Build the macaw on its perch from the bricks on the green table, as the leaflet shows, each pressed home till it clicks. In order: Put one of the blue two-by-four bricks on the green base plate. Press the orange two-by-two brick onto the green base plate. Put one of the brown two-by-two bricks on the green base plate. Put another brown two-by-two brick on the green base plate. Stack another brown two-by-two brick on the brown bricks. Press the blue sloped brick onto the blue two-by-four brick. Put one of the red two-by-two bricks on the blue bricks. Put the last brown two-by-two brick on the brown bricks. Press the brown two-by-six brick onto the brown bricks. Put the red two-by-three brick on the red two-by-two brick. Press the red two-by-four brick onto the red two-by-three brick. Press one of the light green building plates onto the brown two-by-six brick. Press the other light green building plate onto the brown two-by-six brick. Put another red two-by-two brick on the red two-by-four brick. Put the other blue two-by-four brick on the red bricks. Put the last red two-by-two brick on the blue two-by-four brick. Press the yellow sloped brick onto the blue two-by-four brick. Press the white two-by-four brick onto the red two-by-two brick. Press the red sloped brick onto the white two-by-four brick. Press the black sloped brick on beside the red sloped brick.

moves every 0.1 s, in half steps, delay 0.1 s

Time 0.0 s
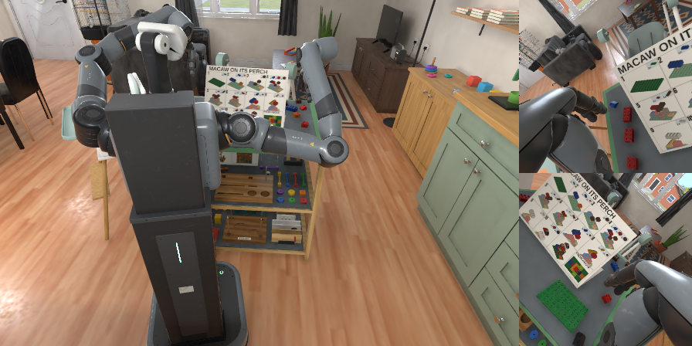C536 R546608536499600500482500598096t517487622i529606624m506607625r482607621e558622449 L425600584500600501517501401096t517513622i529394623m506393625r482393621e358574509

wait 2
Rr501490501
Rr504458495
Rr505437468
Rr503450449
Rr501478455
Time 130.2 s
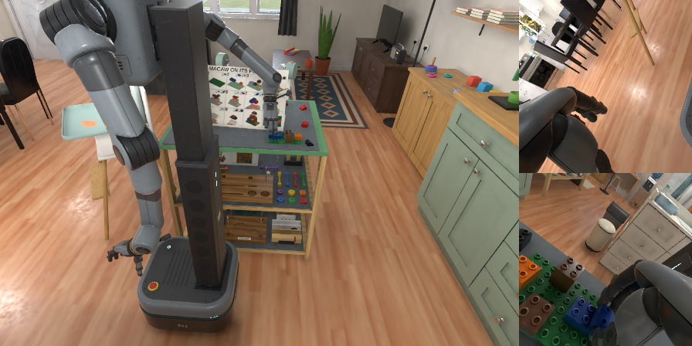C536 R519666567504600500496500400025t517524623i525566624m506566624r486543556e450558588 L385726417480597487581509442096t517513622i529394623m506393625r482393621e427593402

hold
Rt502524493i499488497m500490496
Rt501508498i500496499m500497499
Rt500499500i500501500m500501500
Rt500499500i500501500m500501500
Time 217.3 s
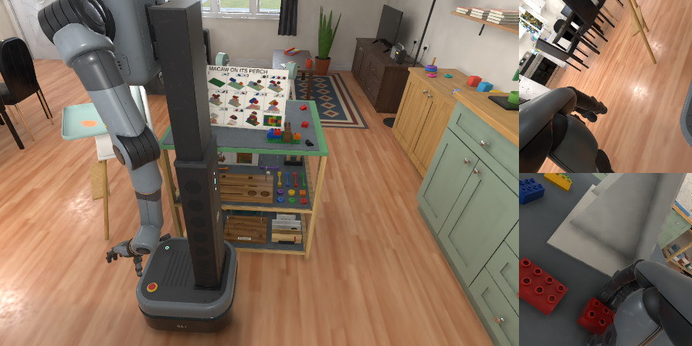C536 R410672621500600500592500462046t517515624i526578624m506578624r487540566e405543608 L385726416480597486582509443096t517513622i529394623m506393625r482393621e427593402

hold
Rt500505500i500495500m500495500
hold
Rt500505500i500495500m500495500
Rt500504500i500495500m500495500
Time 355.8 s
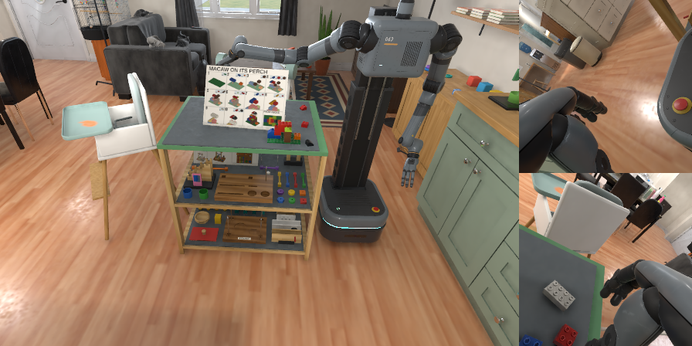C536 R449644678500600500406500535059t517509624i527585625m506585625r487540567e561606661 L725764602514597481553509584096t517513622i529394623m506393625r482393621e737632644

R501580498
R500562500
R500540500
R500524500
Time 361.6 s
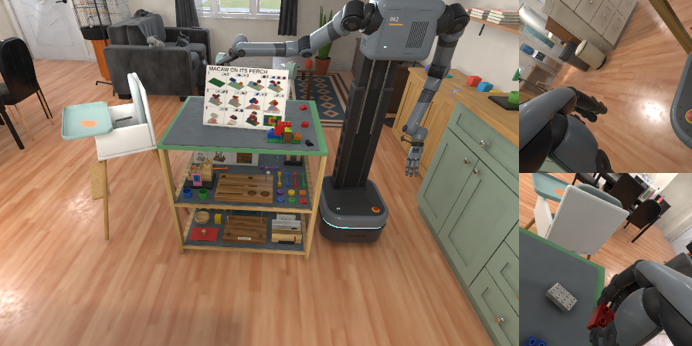C536 R450639675500600500406500535025t517525623i525567624m506567624r487542557e563591658 L724744601514597481553509584096t517513622i529394623m506393625r482393621e737612644

R556430448500482500500
R561424444500472500500
R561422441498464499500
R561424441499458497500
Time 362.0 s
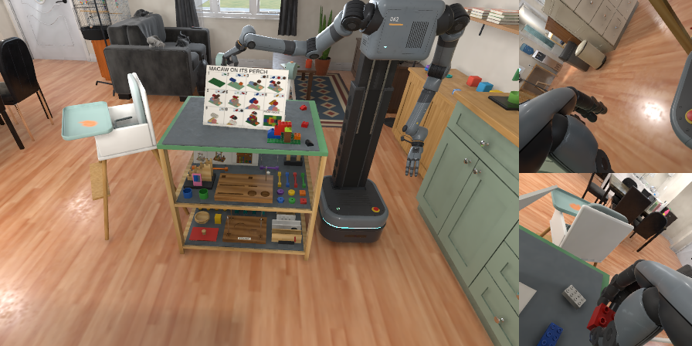C536 R461626665499600501403499524025t517525623i525567624m506567624r487542557e574594664 L725744601514597481553509584096t517513622i529394623m506393625r482393621e737612644

R558426442499454497500
R557430443499452497500
R557432443499450497500e515496510
R557432443499448497500e508500503
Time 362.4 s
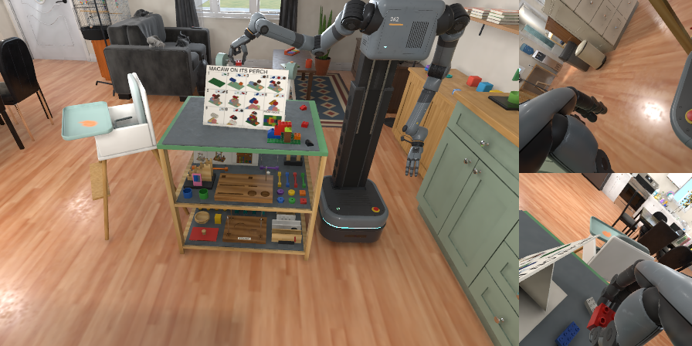C536 R474610653499600501400499492025t517525623i525567624m506567624r487542557e582591671 L725744601514597481553509584096t517513622i529394623m506393625r482393621e737612644

R556436441497446498500
R556440441498446496500e496496502
R558446437499446497500e488506490
R555458431498446499500e488506490
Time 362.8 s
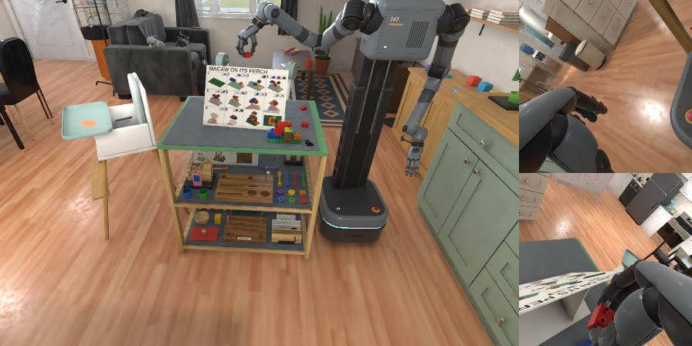C536 R486596640500600500411500455025t517525623i525567624m506567624r487542557e583591671 L724744601514597481553509584096t517513622i529394623m506393625r482393621e737612644

R546492423498446499500e491506492
R537524419499446497500e491512487
R530534410499446497500
R529528405498448499500
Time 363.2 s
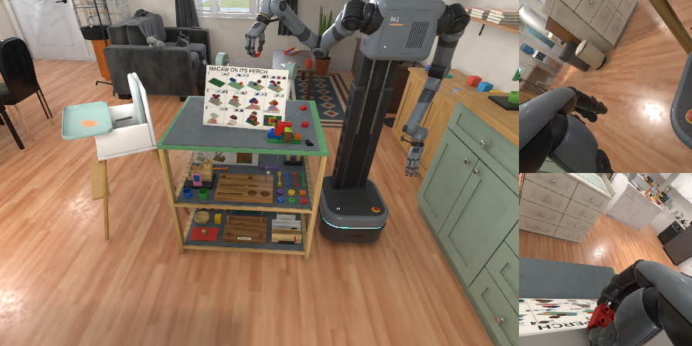C536 R497594625500600500435500424025t517525623i525567624m506567624r487542557e582593669 L725744601514597481553509584096t517513622i529394623m506393625r482393621e737612644

R530522399498450499500
R532516397500452500500
R533516395500456500500e465494485
R534518396498460499500e464494482
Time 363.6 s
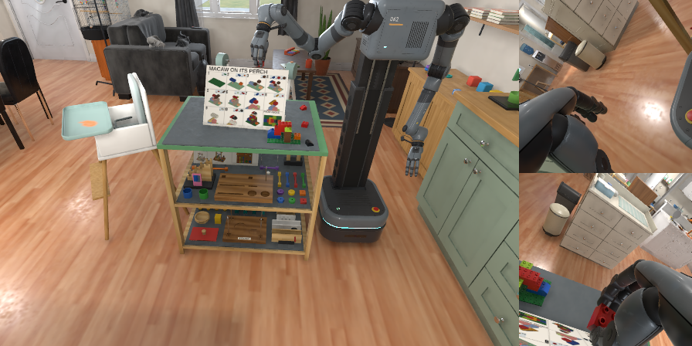C536 R503599604500600500468500405025t517525623i525567624m506567624r487542557e576595665 L725744601514597481553509584096t517513622i529394623m506393625r482393621e737612644

R539526400498468499500
R544538400498474499500
R552556410500484500500
R557572420
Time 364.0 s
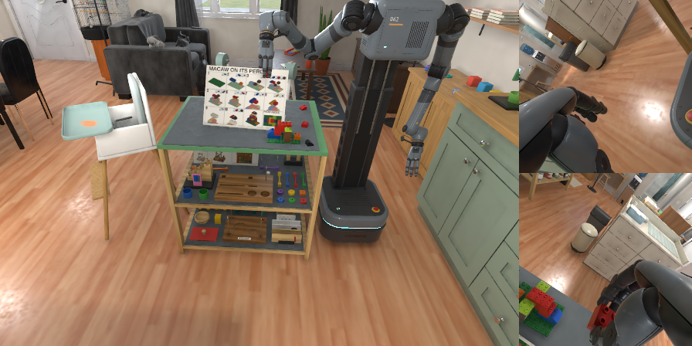C536 R512605582500600500493500400025t517525623i525567624m506567624r487542557e570596660 L724744601514597481553509584096t517513622i529394623m506393625r482393621e737612644

R562586439
R564596458
R562598473
R555594480
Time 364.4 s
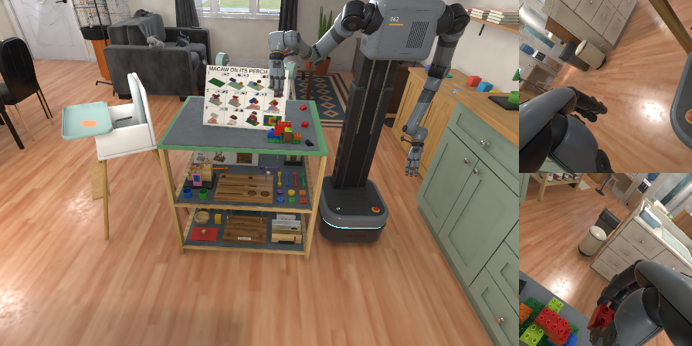C536 R525623568500600501495501400025t517525623i525567624m506567624r487542557e577602657 L724744601514597481553509584096t517513622i529394623m506393625r482393621e737612644

R545580485
R537564490
R526544493
R515526495e508498505
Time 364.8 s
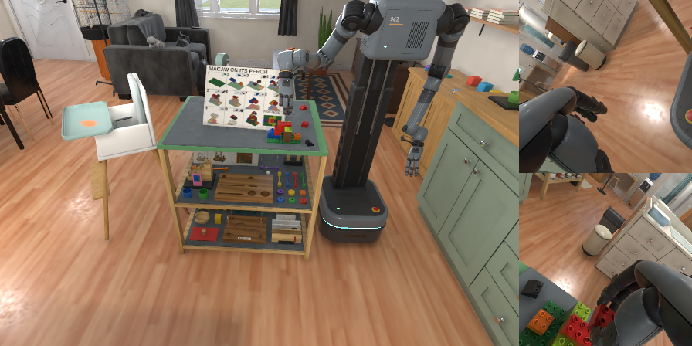C536 R535640564500600500495500400025t517525623i525567624m506567624r487542557e588606658 L725744601514597481553509584096t517513622i529394623m506393625r482393621e737612644

R506512499t505530489m500485495r500501500e499494509
hold
R500500500
hold
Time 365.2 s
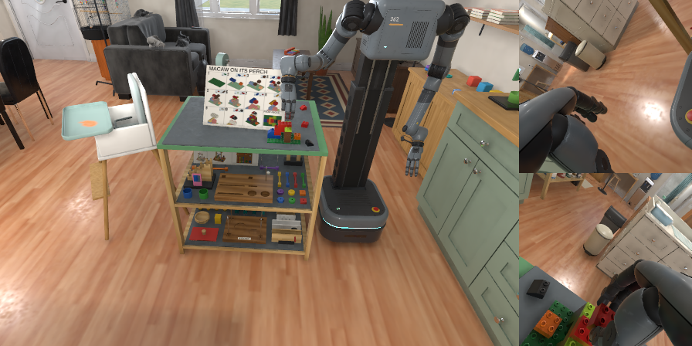C536 R537644564500600500495500400025t517525623i525567624m506567625r486543557e589605659 L724744601514597481553509584096t517513622i529394623m506393625r482393621e737612644

R500500500500498500500
R502510501499496502500
R502520504499494502500
R502526504
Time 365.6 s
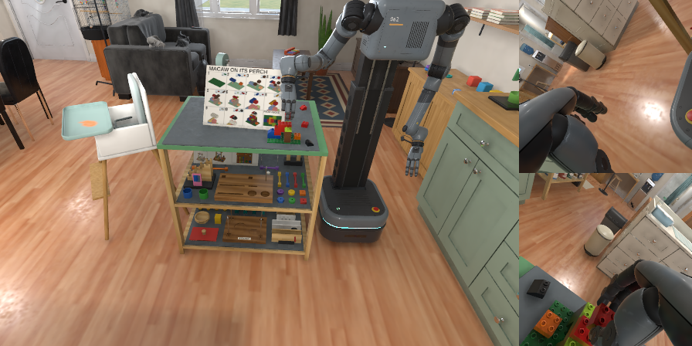C536 R537645564500600500496500400025t518525623i525567624m506567625r486543557e589605659 L725744601514597481553509584096t517513622i529394623m506393625r482393621e737612644

R502528501498498499500e497494508
R502524504e496490510
R499516506
R497506498
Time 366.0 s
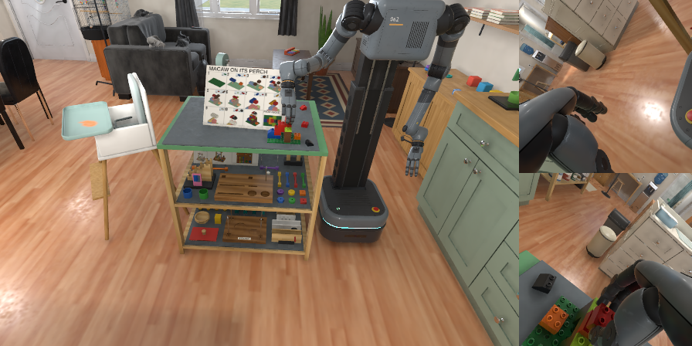C536 R538650565500600499498499400025t518525623i525567624m506567625r486543557e589604660 L725744601514597481553509584096t517513622i529394623m506393625r482393621e737612644

R494500491
R499500494
R506502501
R509500508
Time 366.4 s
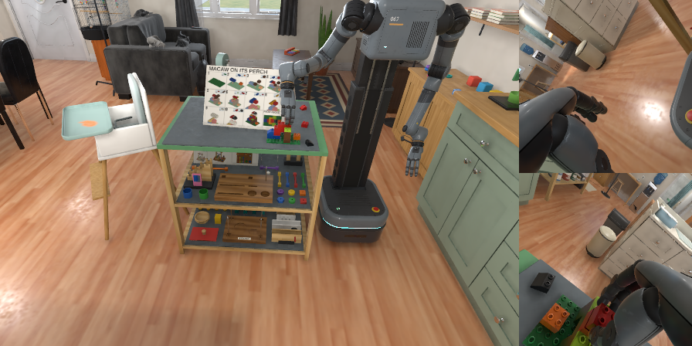C536 R537651564500600499498499400025t518525623i525567624m506566625r486543557e588604660 L724744601514597481553509584096t517513622i529394623m506393625r482393621e737612644

R508500510
R501502503
R493504496
R490502494t502530489
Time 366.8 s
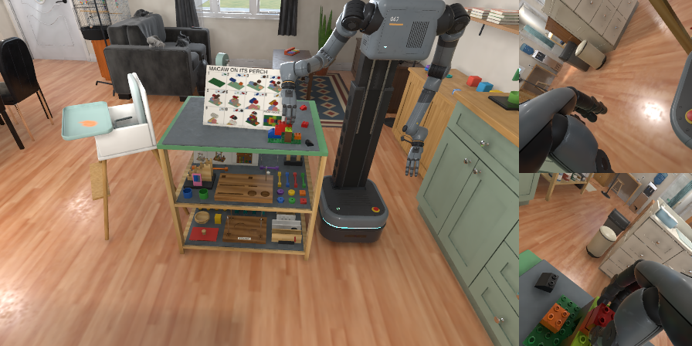C536 R538651565500600499498499400025t518525623i525567624m506566625r486543557e589604661 L725744601514597481553509584096t517513622i529394623m506393625r482393621e737612644

R490500496
R499502497
R507502497
R506504499
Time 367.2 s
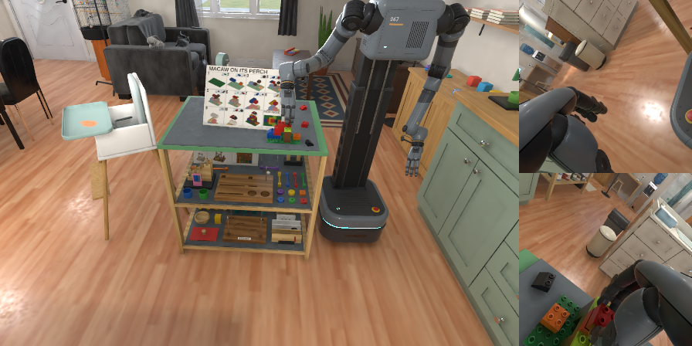C536 R537651564500600499498499400025t518525623i525567624m506566625r486543557e588604660 L724744601514597481553509584096t517513622i529394623m506393625r482393621e737612644

R502506501
R501512503
R502518501
R500522500
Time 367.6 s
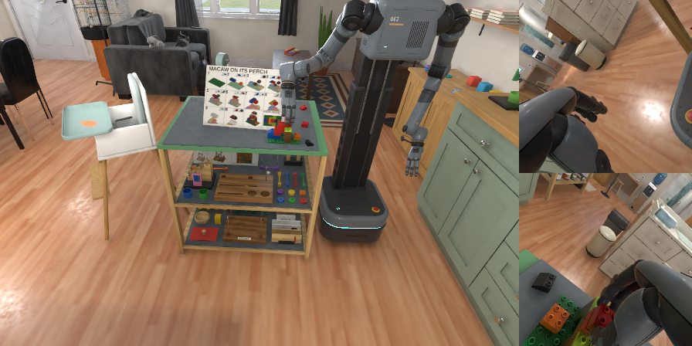C536 R538651564500600499498499400025t517525623i525567624m506566625r486543557e589604660 L725744601514597481553509584096t517513622i529394623m506393625r482393621e737612644

R500520500
hold
R499516502
R499510502
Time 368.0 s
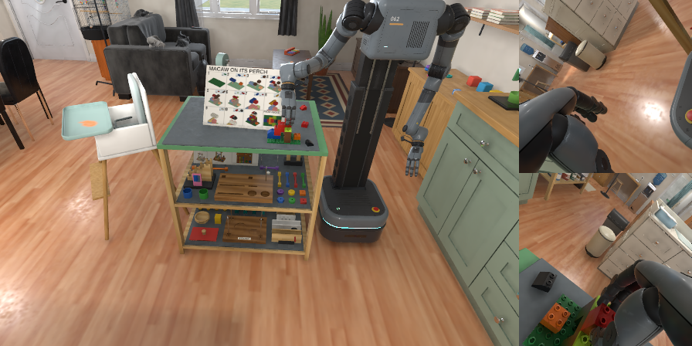C536 R538652564499600498498498400025t517525623i525567624m506566624r486543557e589604660 L725745602514597481553509584096t517513622i529394623m506393625r482393621e737612644

R501502503
R501500503
hold
hold
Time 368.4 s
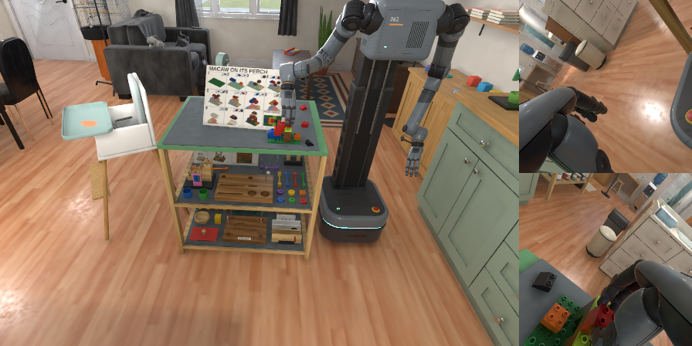C536 R538652564500600499498499400025t517525623i525567624m506566625r486543557e589604660 L724744601514597481553509584096t517513622i529394623m506393625r482393621e737612644

Rt502523493i499488497m500489496
R500502500t501508498i500496499m500496498
Rt500499500i500501500m500501500
Rt500499500i500501500m500501500
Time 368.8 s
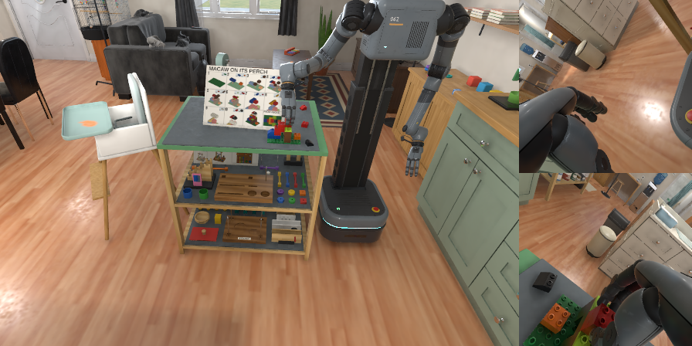C536 R538652564500600499498499400027t517524623i525567624m506567624r486543557e589604660 L725744601514597481553509584096t517513622i529394623m506393625r482393621e737612644

Rt500499500i500502500m500502500
Rt500498500i500502500m500502500
Rt500495500i501505500m500506500r500499501
Rt500490500i501511500m500511500r500499505
Rt500487500i501515500m500515500r500497507
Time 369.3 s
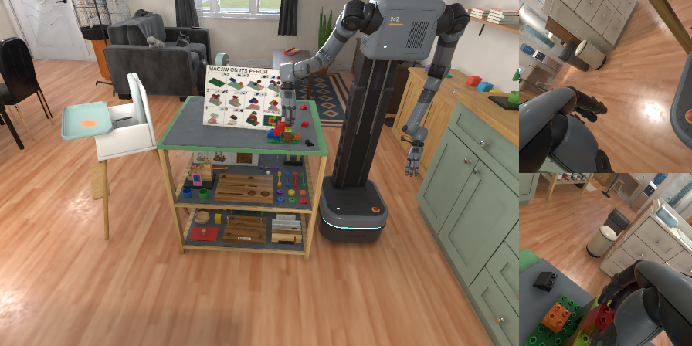C536 R538652564500600499498499400034t517521623i526571625m506571625r486543557e589604660 L725744601514597481553509584096t517513622i529394623m506393625r482393621e737612644

Rt500485500i502517500m500516500r500498507
Rt500484500i502517500m500517500r500499505
Rt500487501i501513501m500515500
Rt500490500i501508500
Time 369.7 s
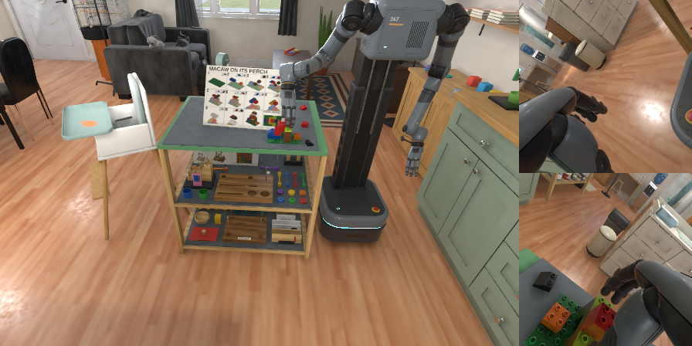C536 R538652564500600499498499400071t517503623i528592625m506591625r487540565e589604660 L725744601514597481553509584096t517513622i529394623m506393625r482393621e737612644

Rt500495500i500503500
R500498500
R500488500m500501500
R499472502
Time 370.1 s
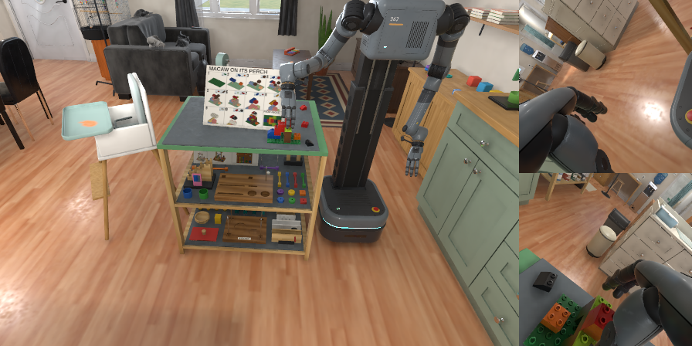C536 R538652564500600499498499400090t516493624i528600625m506600625r487540566e589604660 L725744601514597481553509584096t517513622i529394623m506393625r482393621e737612644

R495448508
R488426516
R475410532500504500500e484480518
R465404544500508500500e486478519
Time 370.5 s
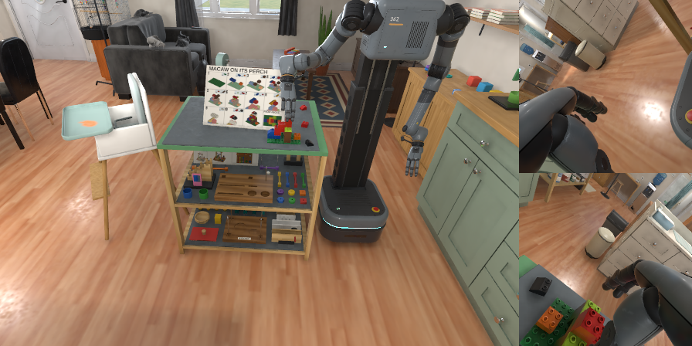C536 R536641566500600499498499400091t517493624i528600625m506601625r487540566e586601663 L725744601514597481553509584096t517513622i529394623m506393625r482393621e737612644

R461402551500514500500
R459404550500520500500
R458408552501524498500
R456412555501528498500
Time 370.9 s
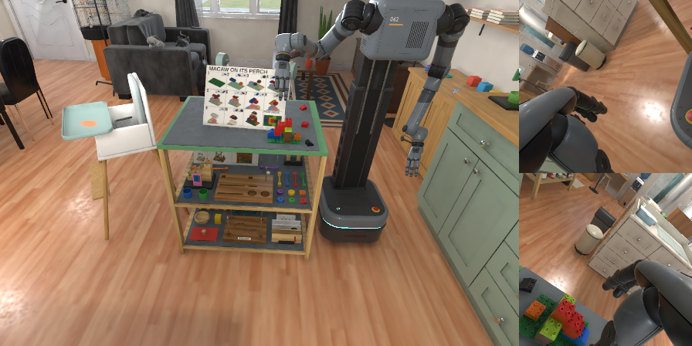C536 R528621576499600499488499401091t517493624i528600625m506601625r487540566e584596667 L725744601514597481553509584096t517513622i529394623m506393625r482393621e737612644

R453418560500530500500
R448426564500530500500e493494500
R443438573500532500500e491508487
R439454578501532498500e493502496
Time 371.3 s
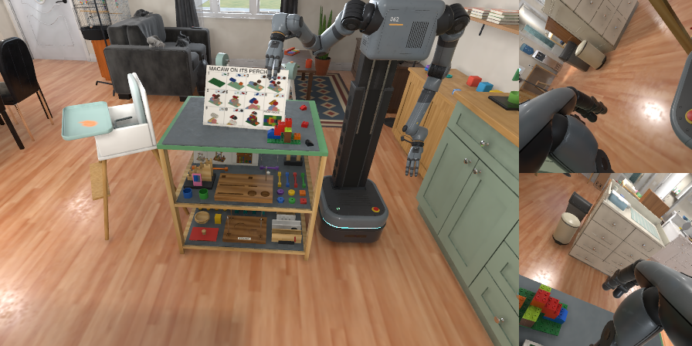C536 R518603589499600499468499405091t517493624i528600625m506601625r487540566e582593669 L725744601514597481553509584096t517513622i529394623m506393625r482393621e737612644

R436470583501534498500
R433482583502536501500
R432492585502536501500
R432498585502536501500
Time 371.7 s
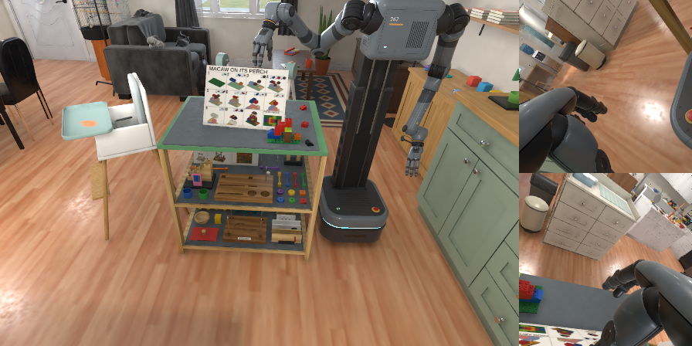C536 R504595606500600499445499417091t517493624i528600625m506601625r487540566e581592670 L725744601514597481553509584096t517513622i529394623m506393625r482393621e737612644

R433500583502536501500
R433502583500536500500
R432500585502538501500e484502492
R434500586502538501500e475512480
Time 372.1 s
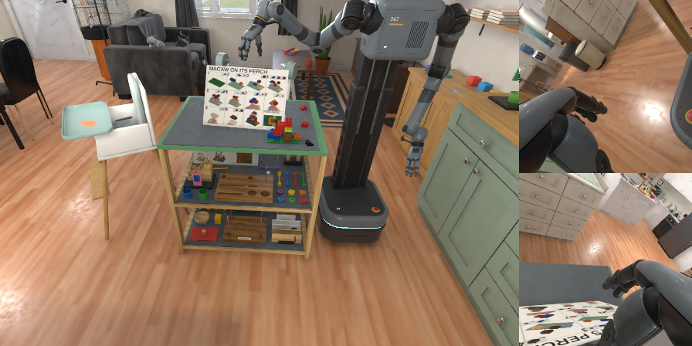C536 R490595624500600499425500434091t517493624i528600625m506601625r487540566e579589671 L725744601514597481553509584096t517513622i529394623m506393625r482393621e737612644

R435502582502536501500
R435504582502536501500
R435512582502536501500
R437526581501536503500
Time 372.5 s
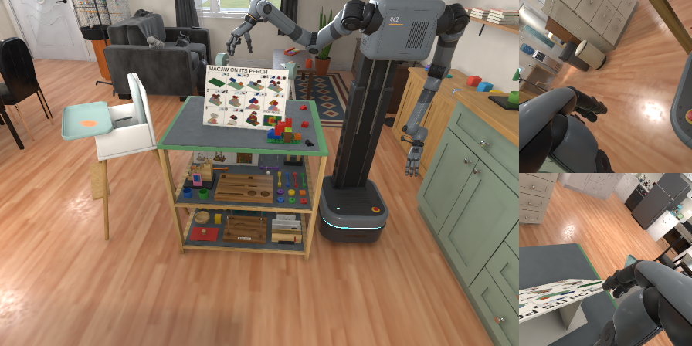C536 R475595642501600500410500457091t517493624i528600625m506601625r487540566e574588669 L724744601514597481553509584096t517513622i529394623m506393625r482393621e737612644

R444550571501536503500
R451574559502536501500
R465594541502534501500
R478606524502530501500
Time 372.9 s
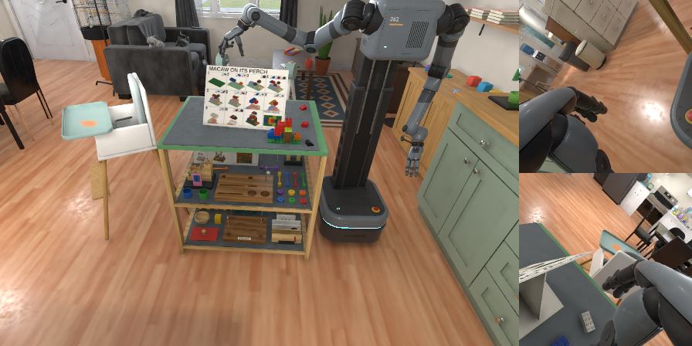C536 R463605658501600499401500483091t517493624i528600625m506601625r487540566e570588667 L725744601514597481553509584096t517513622i529394623m506393625r482393621e737612644

R490614512502530501500
R494614506503528502500
R497618501502526501500e515536472
R498620499502524501500
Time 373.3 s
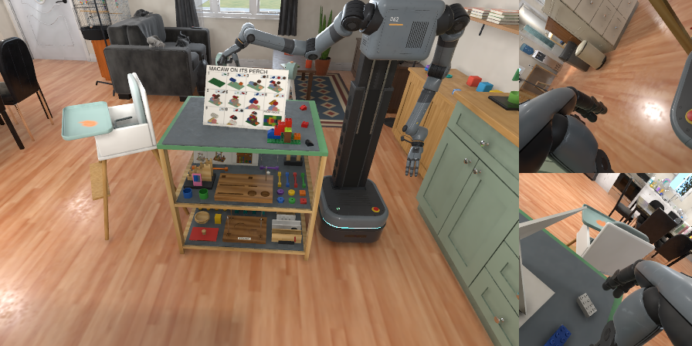C536 R459628663500600500400500506091t517493624i528600625m506601625r487540566e572596661 L725744601514597481553509584096t517513622i529394623m506393625r482393621e737612644

R499614497502520501500
R500608496502514501500
R502594497502508501500
R502574497
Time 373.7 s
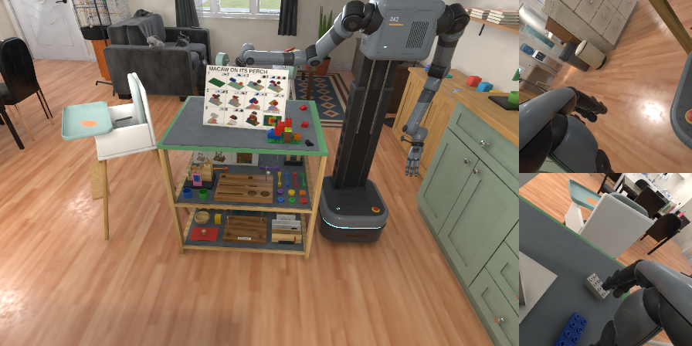C536 R459652663501600500402501521091t517493624i528600625m506601625r487540566e572602654 L724744601514597481553509584096t517513622i529394623m506393625r482393621e737612644

R500550496
R501530498
R501512498
hold
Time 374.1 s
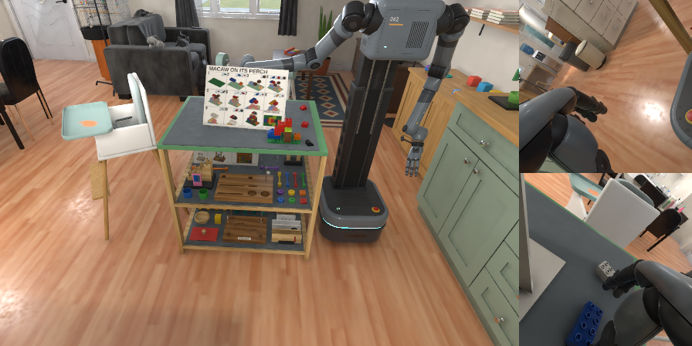C536 R459663663500600500403500522091t517493624i528600625m506601625r487540566e572604651 L724744601514597481553509584096t517513622i529394623m506393625r482393621e737612644

hold
hold
R499508494t500504500i500497500m500496500
R496518491
R495528492t500504500i500497500m500496500
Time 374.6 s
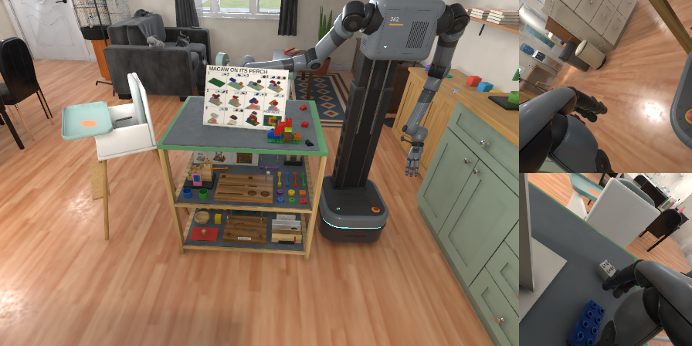C536 R459664662500600500403500522089t517494624i528599625m506600625r487540566e572604650 L725744601514597481553509584096t517513622i529394623m506393625r482393621e737612644

R498532496500502500500t500503500i500498500m500495500
R499530497t500504500i500498500
R498522499i500498500m500495500
R500510500t500503500i500498500m500495500
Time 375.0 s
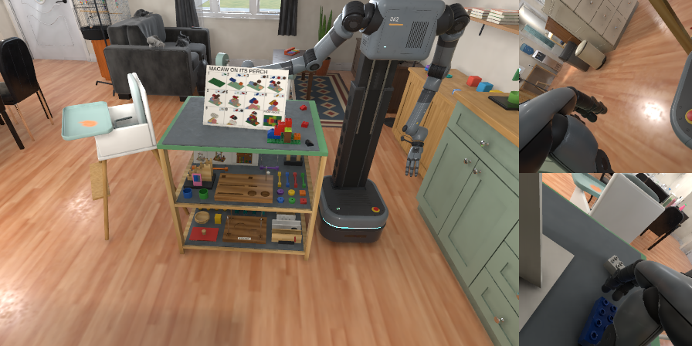C536 R458671661500600500403500523078t517500624i528595625m506594625r487540566e570605647 L724744601514597481553509584096t517513622i529394623m506393625r482393621e737612644

R502504501t500503500m500495500
Rt500503500i500498500m500495500
Rt500503500m500495500
Rt500503500i500498500m500495500
